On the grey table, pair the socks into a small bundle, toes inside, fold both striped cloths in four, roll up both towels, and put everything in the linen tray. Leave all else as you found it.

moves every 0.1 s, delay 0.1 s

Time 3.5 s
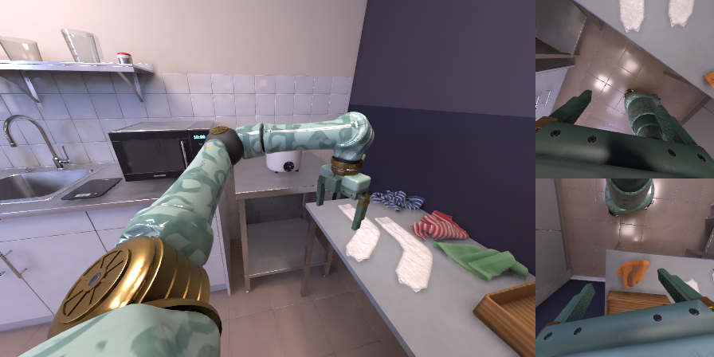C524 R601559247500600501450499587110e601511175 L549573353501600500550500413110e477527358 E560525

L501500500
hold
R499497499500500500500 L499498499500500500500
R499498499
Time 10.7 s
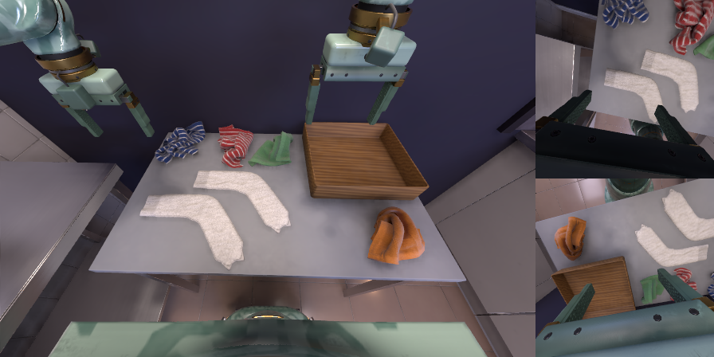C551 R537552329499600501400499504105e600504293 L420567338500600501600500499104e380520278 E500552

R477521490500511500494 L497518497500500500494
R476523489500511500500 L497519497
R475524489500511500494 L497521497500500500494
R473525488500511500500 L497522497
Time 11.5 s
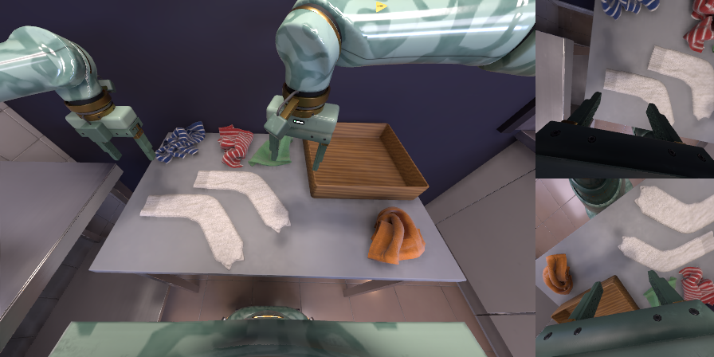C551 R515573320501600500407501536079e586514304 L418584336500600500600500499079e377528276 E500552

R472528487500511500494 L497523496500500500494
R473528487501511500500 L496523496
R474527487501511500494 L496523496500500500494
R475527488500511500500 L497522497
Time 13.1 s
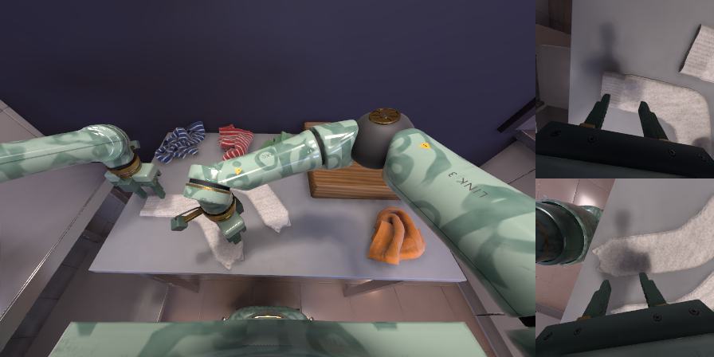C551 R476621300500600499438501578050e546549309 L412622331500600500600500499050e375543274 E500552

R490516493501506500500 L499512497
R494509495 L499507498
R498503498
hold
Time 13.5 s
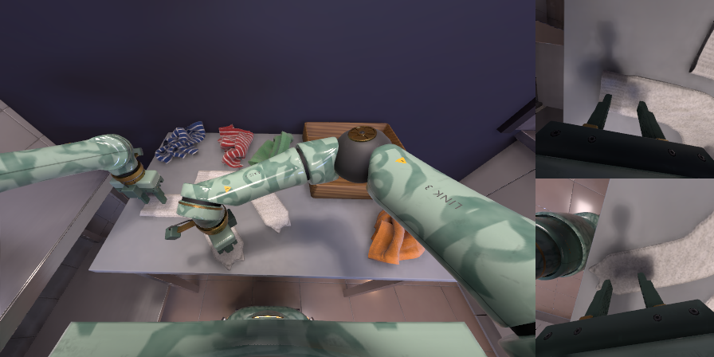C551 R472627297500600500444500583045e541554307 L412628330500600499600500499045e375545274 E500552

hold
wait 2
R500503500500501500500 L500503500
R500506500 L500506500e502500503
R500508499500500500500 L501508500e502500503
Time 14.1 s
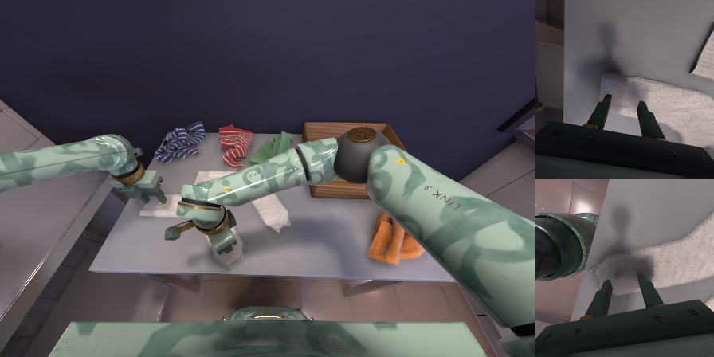C551 R472628297500600500445500583045e541554306 L411628331500600500600500499045e375546274 E500552

R500508499 L501508500
R501508499 L501508499
R501507500 L500507499
R500504500
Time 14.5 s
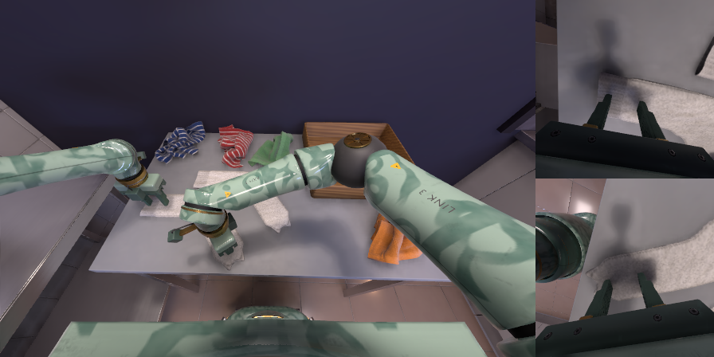C551 R472632297500600500445500583045e541556306 L412632331500600499600500499045e376546276 E500552

L500501500
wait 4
L500499499
hold
hold
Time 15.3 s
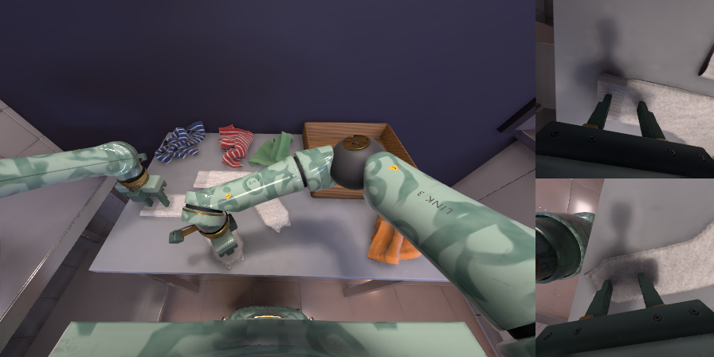C551 R472633297500600500445500583045e541557306 L412633331500600500600500499045e376547276 E500552

hold
R501503500 L500502499
R501505500 L500504499
R500504499 L500504500
hold
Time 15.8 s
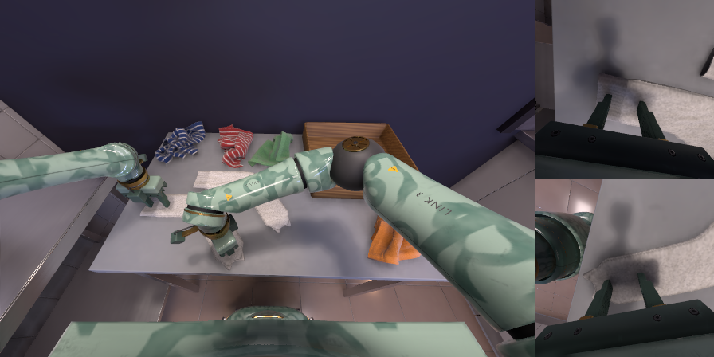C551 R472634297500600500445500583045e541558306 L412634331500600500600500499045e376547276 E500552

hold
R500501500 L500502499
R500501500500500500493 L500502499500501500493
hold
L500502499500500500500
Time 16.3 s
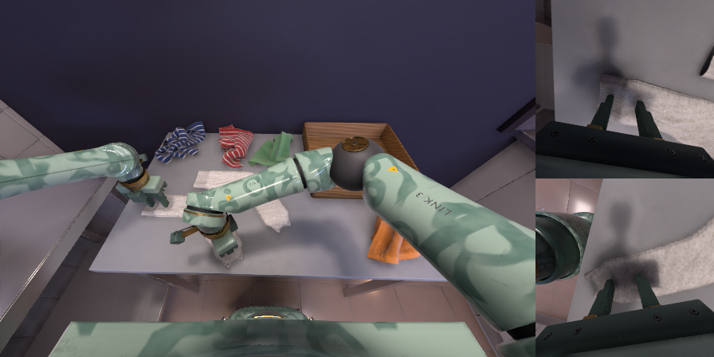C551 R472634297500600501445500583038e540558306 L412634331500600500600500498038e376547276 E500552

hold
hold
R500501500499500500493 L500502499500500500493
hold
R501501499500500500500
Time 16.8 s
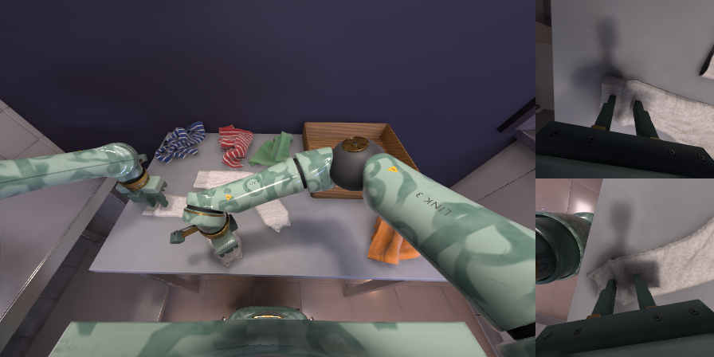C551 R472634297500600500445500583031e540558306 L412634331500600500600500499031e376547276 E500552

hold
R500501500500500500494 L500502499499500500494
R500501500
hold
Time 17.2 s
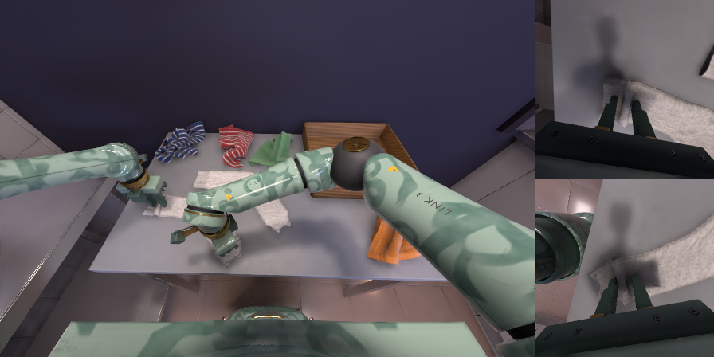C551 R472634297500600500444500583025e541558306 L412634331500600500600499499026e376547276 E500552

hold
R500501499500500499493 L500502499500500501493
hold
L499502499500500500500
R501501500
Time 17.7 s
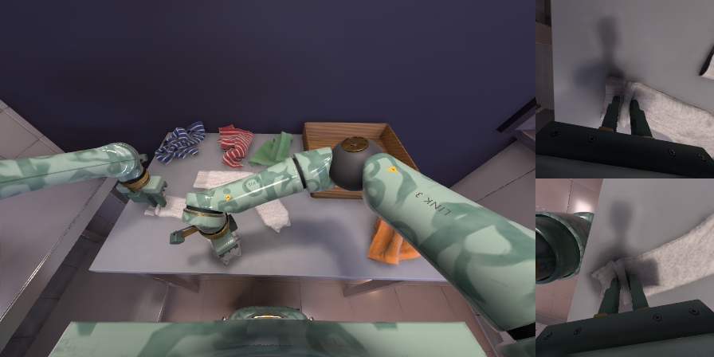C551 R472634297500600500444500583018e540558305 L412634331500600500600500499019e376547276 E500552

R501501500500500500494 L499502499500500500493
hold
hold
hold
R500501499499500500495 L500502499500500500496
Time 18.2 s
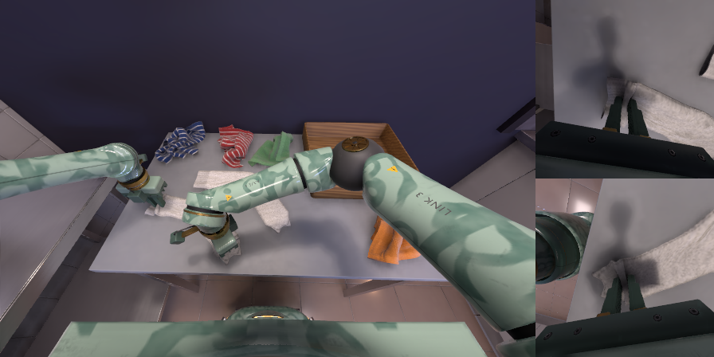C551 R472634297500600501444500583013e540558306 L412634331500600500600500499012e376547276 E500552

hold
hold
L499502499
R501501500500500500495
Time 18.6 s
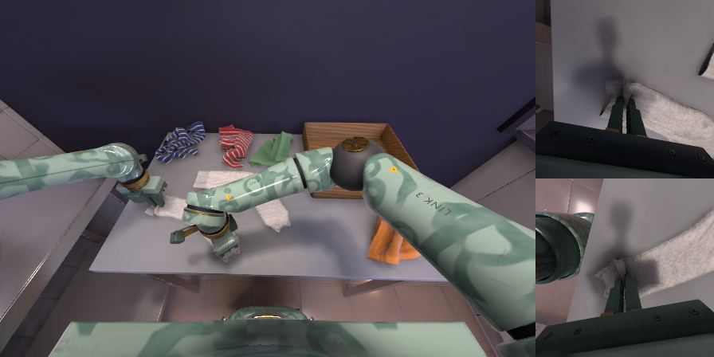C551 R472634297500600500444500583006e540558306 L412634331500600501600500499008e376547276 E500552

hold
hold
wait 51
R501497501 L501498500
R502493503 L502493501
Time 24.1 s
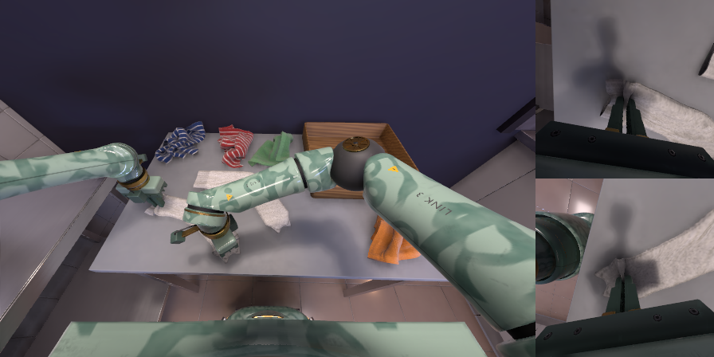C551 R472634297500600500444500583003e541558306 L412634331501600501600499499008e376547276 E500552

R502488505 L504488502499500501495
R502486505 L505486502
R502485505 L506485503500500500500
R502485506 L506485502
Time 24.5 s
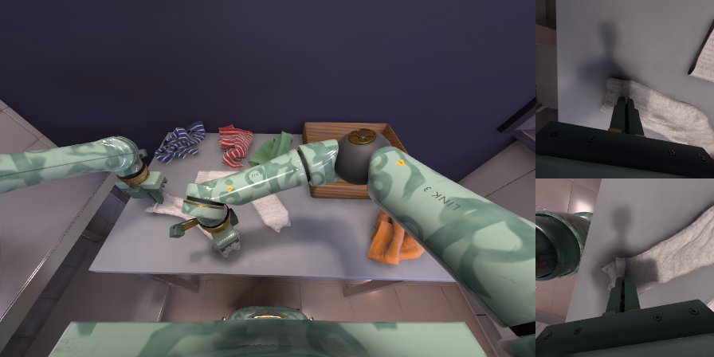C551 R473629299500600500444500583003e542555307 L413629331500600500600500499003e376546276 E500552

R502487505 L505486502
R503490504 L504489502
R502494502
hold
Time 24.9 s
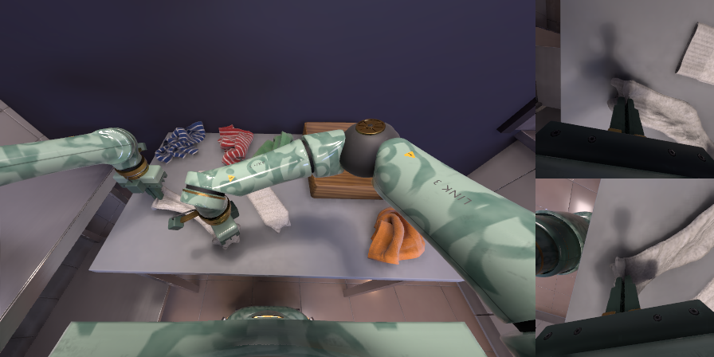C551 R474624301500600500444500583003e543551308 L415624332500600500600500499003e376544277 E500552

hold
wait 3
R500498500 L501498500
R504493504 L505493504
R509487508 L510486508
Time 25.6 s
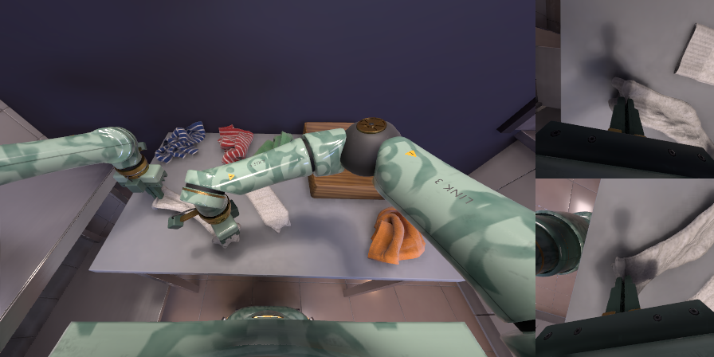C551 R474623301500600500444500583003e544551308 L416623333500600500600500499003e377544277 E500552

R512482511 L513482511
R514480512500501499500 L515479512
R515479513e516489504 L516479513
R515481514e517490504 L517481514
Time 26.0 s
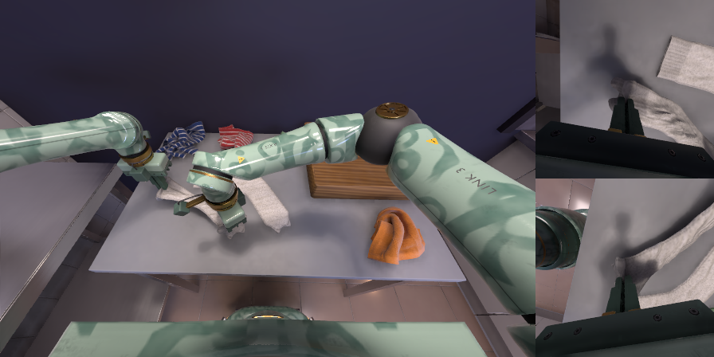C551 R479616306500600500445500583003e549546310 L421616337500600500600500499003e379541281 E500552

R517485516 L518485515e514491517
R518490517 L519489517
R519495518 L521495518
R522500519 L523500520
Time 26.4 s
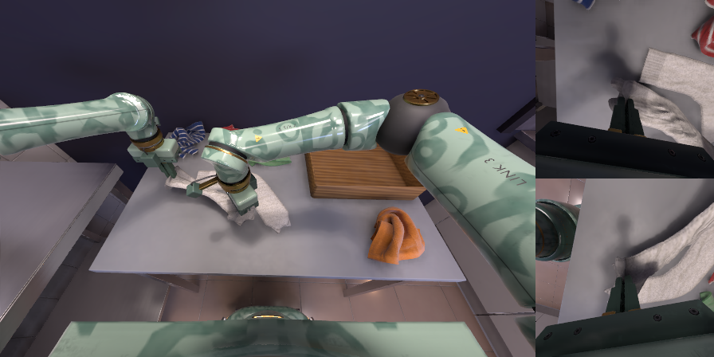C551 R486610313500600500445500583003e556542311 L429610344500600500600500499003e385538288 E500552

R525501522 L526502523
R528502524 L529502525
R529502525 L530502526501500500500
R530503526 L530502527
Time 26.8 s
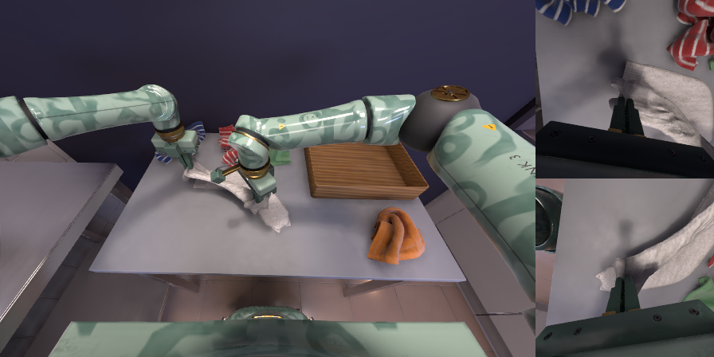C551 R497611323500600500445500583003e565540311 L441611354500600499600500499003e396539297 E500552

R528503525 L528502526
R526503523 L527502524
R523502520 L523502521
R519501516 L519502517
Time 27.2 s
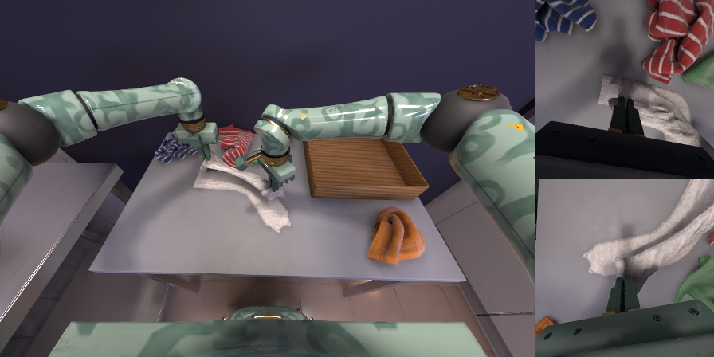C551 R509612333500600500445500583003e574540310 L453612365500600499600500499003e411541306 E500552

R511500509 L511501509
L503500503
L499499500
hold
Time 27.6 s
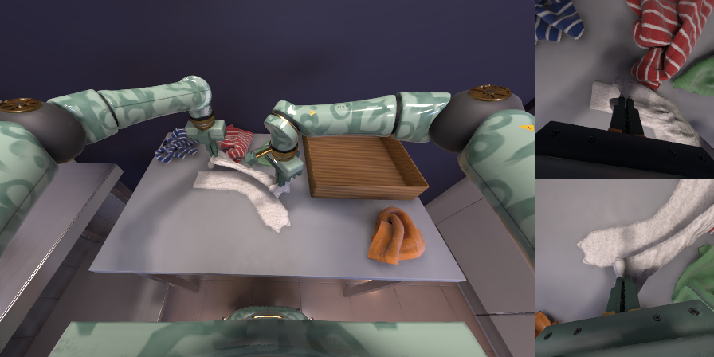C551 R513613337500600500445500583003e577540310 L456613368500600500600500499003e418543308 E500552

hold
hold
hold
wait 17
R500505499 L499505499
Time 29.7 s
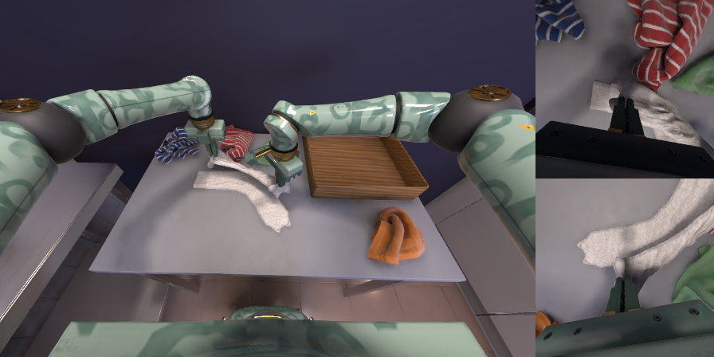C551 R512613337500600500445500583003e577540310 L456613368500600500600500499003e418543308 E500552

R500512498 L498511499
R500516497 L498516499
R500517497 L498516499
R500516497 L498516498
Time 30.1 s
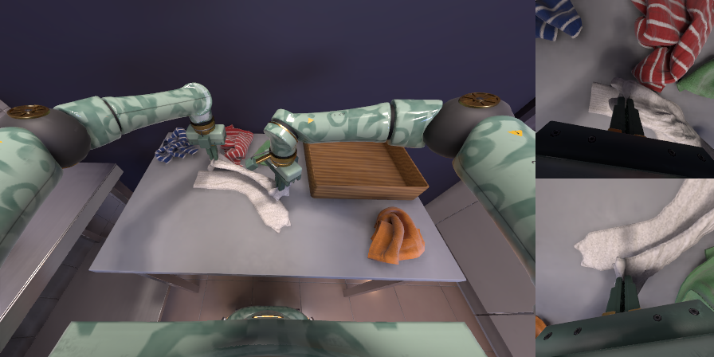C551 R512618336501600500445500583003e577542310 L456618368500600500600500499003e419545308 E500552

R500514497 L498514497
R499512496 L499513496
R497510495 L499510494
R495509493 L499509492
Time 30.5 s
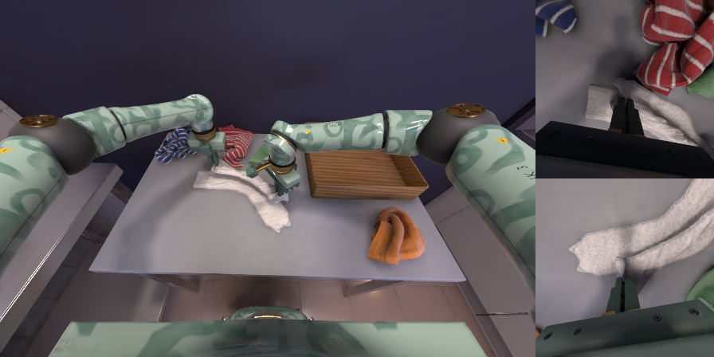C551 R512624335500600500445500584003e576546310 L455624367500600500600500499003e418549308 E500552

R492508493 L499508489
R490508493 L499508488
R490507492 L498507487
R490507492 L499507487e491498497
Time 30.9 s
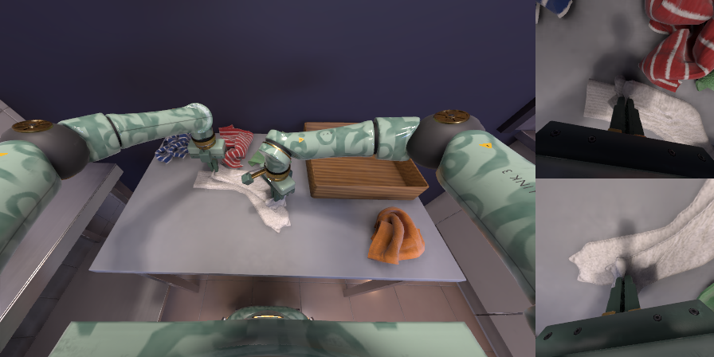C551 R509628332501600500445500583003e574549310 L454628363500600500600500499003e415550306 E500552

R490506493 L499505487
R491505494 L499504489
R493503495 L500504491
R496502497
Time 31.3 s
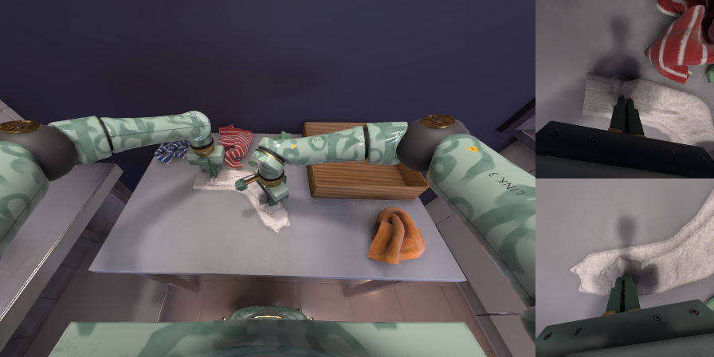C551 R505630329501600500445500583003e570551310 L454630358500600500600500499003e411550305 E500552

L500501498
hold
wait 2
R499501497 L499500498
R498502496 L498502496
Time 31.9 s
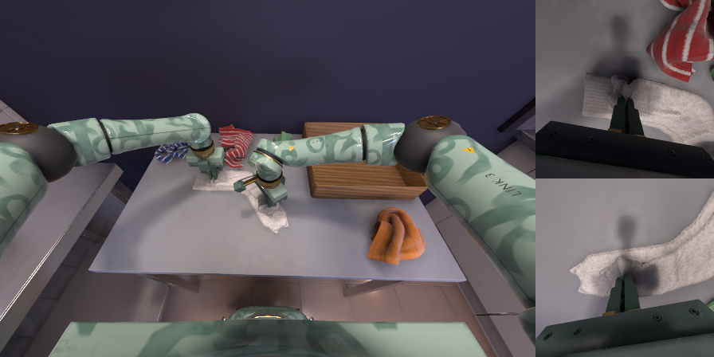C551 R504631329500600500445500583003e569551310 L454630357500600500600500499003e411550305 E500552

R497503494 L497503495
R497504494 L497503495
R497504494 L498503495
R498503495 L498503495
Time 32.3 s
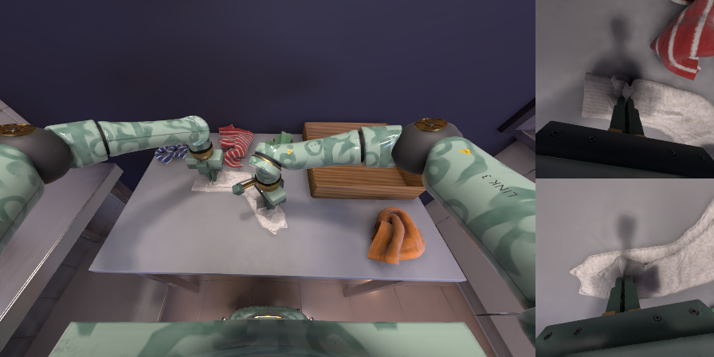C551 R503632327501600500445500584003e569552310 L453632356500600500600500499003e409550304 E500552

R499501497
hold
hold
hold
R500500499500500500510 L499500499500500500510
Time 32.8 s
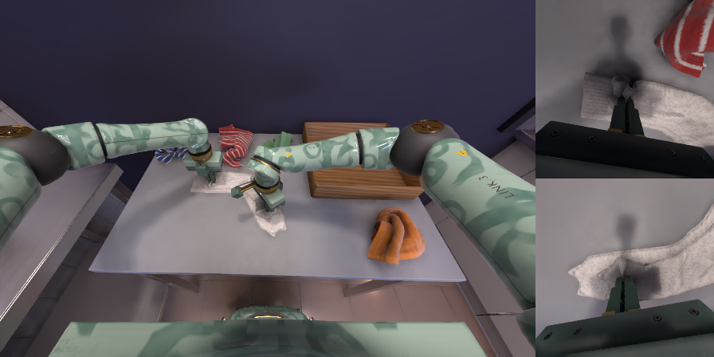C551 R502633326501600500445500583003e568553310 L452632355500600500600500499003e408551303 E500552

R501500498 L498500499
R502500497 L497500500
R502499497500500500506 L497500500500500500506
R502499496 L496500500
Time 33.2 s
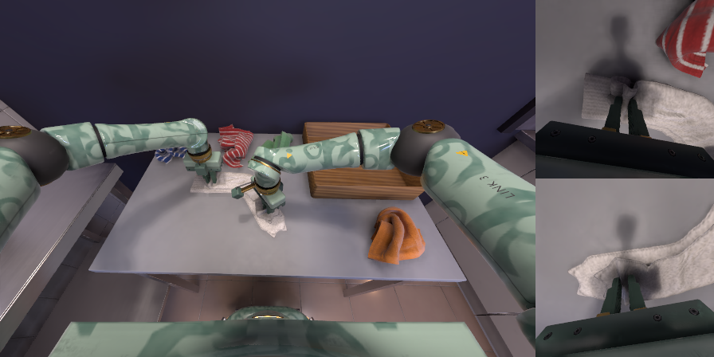C551 R503633325500600500445500583013e569553309 L452632354500600500600500499013e408551303 E500552

R503500496500500500506 L496500499500500500506
R503500496e505504498 L495500499
R503500496500500500506 L495500500500500500507
R502500496 L495499500
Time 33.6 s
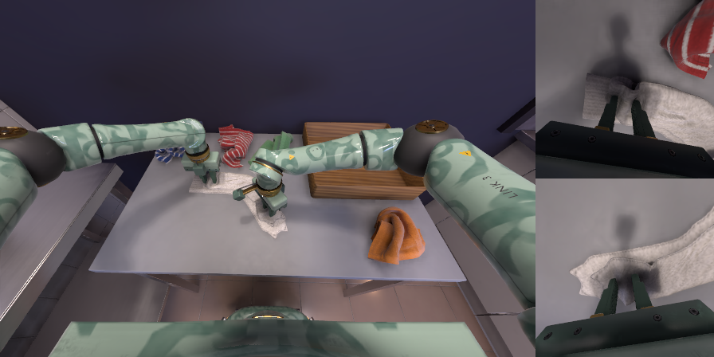C551 R504633324500600500445500583025e570554309 L450633354500600500600500499025e407551303 E500552

R502500496500500500507 L496500499500500500506
R502500496 L496500500
R502499497500500500506 L497500500500500500506
R502499497 L497499499
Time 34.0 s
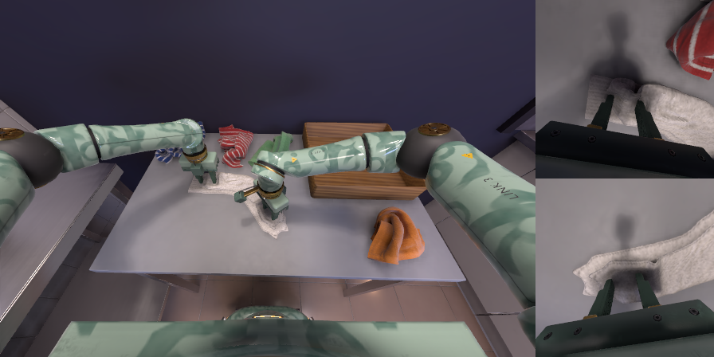C551 R505633323500600500445500583038e571554309 L448633355500600500600500499038e406551302 E500552

R502500497 L497500499
R501500498
hold
hold
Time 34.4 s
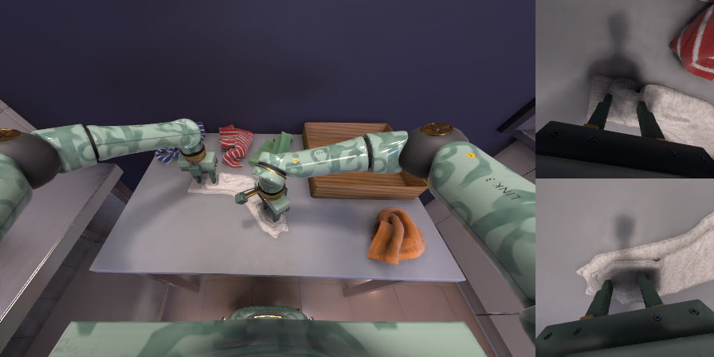C551 R505633322500600500445500583044e572554309 L447633355501600500600499499044e405551302 E500552

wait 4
R500494500 L500494500
R500489500 L500489500
R500487499 L500485500
R500487498500500500504 L500483499
